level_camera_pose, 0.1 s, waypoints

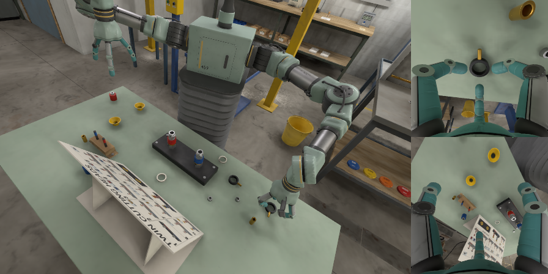R -310 374 733, 0 100 0, 96 0 -29, 142, tips 0 -82 147, 71 41 147, -71 41 147. L 345 659 323, 0 100 0, -100 0 -7, 48, tips 0 32 132, 27 -16 132, -27 -16 133. Base. Camera 685, 10 71 70, 99 -13 0
R423594433500600500596500471142t500500500i500500500m500500500 L586665331500600500400500493048t500500500i500500500m500500500 B500500500

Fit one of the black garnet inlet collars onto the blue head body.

L586667330500600500400500494048i500499500
